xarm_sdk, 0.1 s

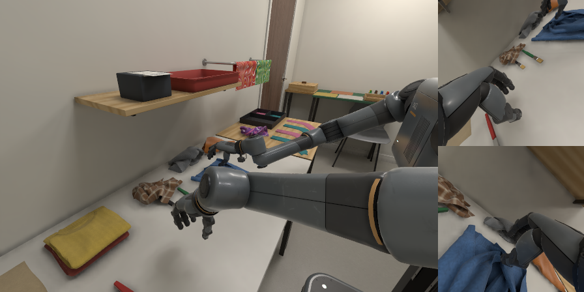R 740 -6 855, 46 0 -89, 89 3 46, 42, tips 17 17 124, 26 76 124, 6 76 125, -15 76 121. L 548 382 901, -1 0 -100, -97 26 1, 47, tips 17 -15 123, 26 -79 125, 6 -79 124, -15 -78 121. Base. Camera 311 672 1317, 47 -77 -43, -85 -53 2
right.set_servo_cartesian([739.9, -5.6, 854.8, 152.4, 0.9, 91.2])
right.set_gripper_position(374)
right.move_thumb(17.2, 17.2, 123.8)
right.move_index(26.2, 75.7, 124.5)
right.move_middle(5.6, 76.1, 124.6)
right.move_ring(-15.2, 75.9, 121.2)
left.set_servo_cartesian([548.5, 381.9, 901.3, 179.5, 0.1, -104.8])
left.set_gripper_position(416)
left.move_thumb(16.7, -15.2, 123.3)
left.move_index(26.4, -78.7, 124.6)
left.move_middle(5.6, -78.6, 124.5)
left.move_ring(-15.4, -78.2, 121.0)
base.move(0.0, 0.0, 0.0)

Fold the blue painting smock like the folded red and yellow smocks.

right.set_servo_cartesian([739.4, -13.6, 868.6, 154.2, 2.1, 95.2])
right.move_thumb(17.1, 16.9, 123.6)
right.move_index(26.2, 75.5, 124.5)
right.move_middle(5.6, 76.9, 124.0)
right.move_ring(-15.5, 76.0, 121.2)
left.set_servo_cartesian([548.4, 382.1, 901.4, 179.5, 0.1, -104.8])
left.move_thumb(16.8, -14.4, 123.4)
left.move_index(26.6, -78.6, 124.6)
left.move_middle(5.6, -79.2, 124.6)
left.move_ring(-15.5, -78.4, 121.0)
